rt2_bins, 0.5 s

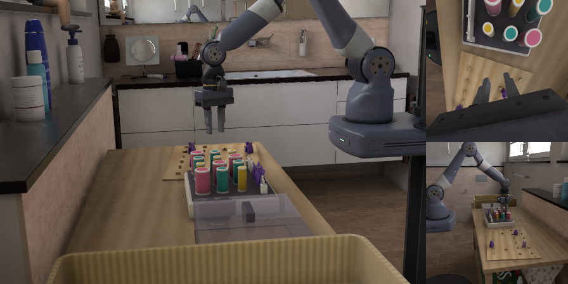R 550 35 940, 0 1 -100, 89 46 0, 32. Base. Camera 703 1532 1256, -9 -97 -23, -99 10 -3

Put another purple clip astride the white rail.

0 163 48 101 128 129 174 181 128 128 128
